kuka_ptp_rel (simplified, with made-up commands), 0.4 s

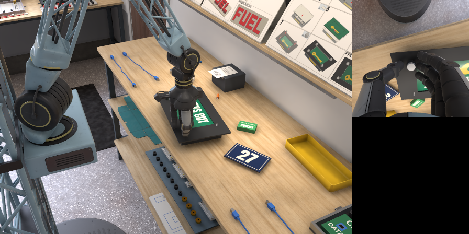R joints 28 19 27 135 -17 29 -64, 504 -32 79, 0 0 -100, 24 97 0, 31, tips 0 -29 176, 30 25 178, 0 26 178, -30 25 178. Torso joints 487. Camera 98 -1019 869, 29 77 -57, 93 -37 -2

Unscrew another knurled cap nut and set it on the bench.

PTP_REL {A1 -9.35, A2 -1.26, A3 -10.35, A4 0.13, A5 7.03, A6 -0.77, A7 35.49}
GRIP(30.5)
